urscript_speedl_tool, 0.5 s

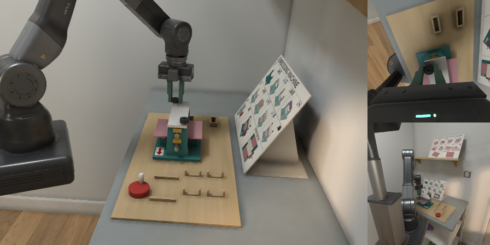R -14 452 1117, 0 100 0, 98 0 -22, 25. Base. Camera 600, 1 44 90, 100 -3 0

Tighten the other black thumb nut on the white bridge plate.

speedl(in_tool([0.000, 0.000, 0.000, 0.01, 0.00, 0.05]), a=5)
rq_move(255)
set_base([0.000, 0.000, 0.000])
